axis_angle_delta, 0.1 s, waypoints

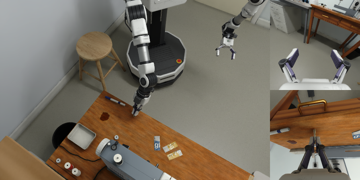R 758 -441 812, 26 -43 -87, 84 54 -1, 4. L 531 265 695, 83 -48 -28, -44 -88 20, 96. Camera 1229 -556 1920, -47 12 -87, 32 95 -4

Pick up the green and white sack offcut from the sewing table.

right position: -0.1 -0.4 0.8; rotation: 0.14 -0.21 -0.97 0.9; gripper: 0.0
left position: 0.0 0.0 0.0
